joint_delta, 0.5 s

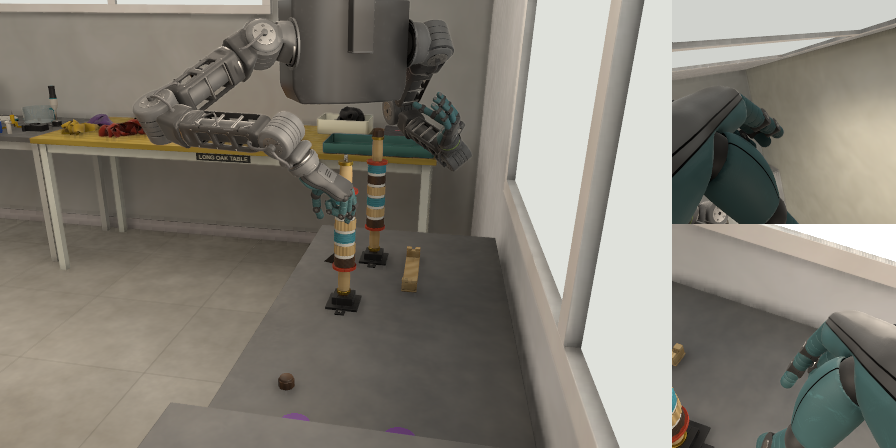R joints 31 58 -44 110 89 -66 -14, 427 -189 290, -33 12 -94, 55 83 -9, 29, tips 15 16 124, 15 76 125, 7 43 74, -10 40 66. L joints -53 5 6 134 148 -71 -20, 204 150 492, -18 -76 63, -96 -2 -29, 96, tips 15 12 123, 21 -106 124, 4 -106 125, -13 -107 122. Torso joints 496. Base. Camera 1513 -599 695, -88 33 -34, 35 94 1

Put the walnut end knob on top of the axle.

R430507504406381665555502t500499499i500502500m500501500r500500501 L501500500500500500500500 B500500500
